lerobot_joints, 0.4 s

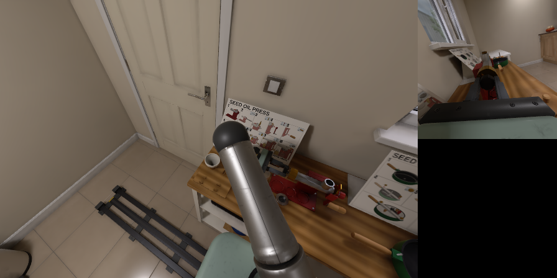R joints -52 63 -25 98 -44 89 -19, 470 65 969, -1 -100 0, -98 1 -19, 30. Torso joints 579. Base. Head 29 49. Camera 1 188 1588, 57 32 -76, 49 -87 0
{"j1.pos": -52.3, "j2.pos": 63.3, "j3.pos": -24.5, "j4.pos": 97.7, "j5.pos": -44.0, "j6.pos": 88.7, "j7.pos": -19.2, "grip.pos": 27, "t1.pos": 579.4, "forward.pos": 0.0, "left.pos": 0.0, "turn_left.pos": 0.0, "pan.pos": 29.4, "tilt.pos": 49.0}

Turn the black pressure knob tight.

{"j1.pos": -61.1, "j2.pos": 68.1, "j3.pos": -36.9, "j4.pos": 97.8, "j5.pos": -35.3, "j6.pos": 82.6, "j7.pos": 26.6, "grip.pos": 19, "t1.pos": 579.4, "forward.pos": 0.0, "left.pos": 0.1, "turn_left.pos": 0.0, "pan.pos": 29.4, "tilt.pos": 49.0}
